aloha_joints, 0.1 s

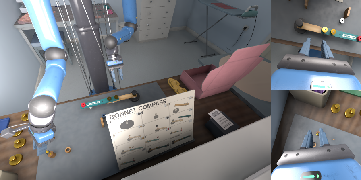R joints 16 13 85 -25 -81 -124, 531 -444 133, 15 -48 -87, -95 -31 0, 25. L joints -53 -22 122 -20 -78 -137, 321 23 143, 49 -9 -87, -17 -98 0, 38. Torso joints 752. Base. Camera 855 -206 689, -54 38 -75, 53 85 4
[-0.919, -0.386, 2.138, -0.350, -1.363, -2.393, 0.40, 0.285, 0.219, 1.491, -0.433, -1.412, -2.162, 0.26, 0.752, 0.000, 0.000, 0.000]

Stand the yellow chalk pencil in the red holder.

[-0.918, -0.386, 2.137, -0.350, -1.363, -2.393, 0.40, 0.285, 0.219, 1.458, -0.435, -1.383, -2.149, 0.26, 0.752, 0.000, 0.000, 0.000]
